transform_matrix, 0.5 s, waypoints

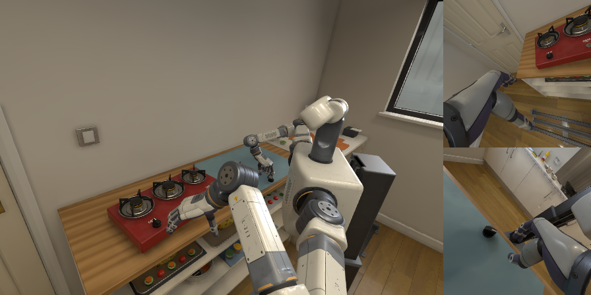R 209 -406 81, -3 2 -100, -96 29 3, 36, tips 15 21 125, 24 72 126, 7 72 125, -10 40 66, -21 39 60. L 399 301 291, 0 0 -100, -100 0 0, 96, tips 15 12 123, 21 -106 124, 4 -106 125, -13 -107 122, -28 -104 102. Base. Camera 255 729 754, 18 -89 -42, -97 -22 6
right matrix: -0.288 -0.957 -0.029 0.209 -0.958 0.287 0.017 -0.406 -0.008 0.033 -0.999 0.081; gripper: 0.036; thumb: 0.015 0.021 0.125; index: 0.024 0.072 0.126; middle: 0.007 0.072 0.125; ring: -0.010 0.040 0.066; little: -0.021 0.039 0.060
left matrix: 0.002 -1.000 0.000 0.399 -1.000 -0.002 -0.002 0.301 0.002 0.000 -1.000 0.291; gripper: 0.096; thumb: 0.015 0.012 0.123; index: 0.021 -0.106 0.124; middle: 0.004 -0.106 0.125; ring: -0.013 -0.107 0.122; little: -0.028 -0.104 0.102
base: 0.000 0.000 0.000

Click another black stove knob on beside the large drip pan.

right matrix: -0.099 -0.994 -0.038 0.164 -0.995 0.099 0.004 -0.464 0.000 0.038 -0.999 0.062; thumb: 0.015 0.021 0.124; ring: -0.010 0.041 0.066; little: -0.021 0.039 0.059
left matrix: 0.002 -1.000 0.001 0.400 -1.000 -0.002 -0.003 0.300 0.003 -0.001 -1.000 0.292
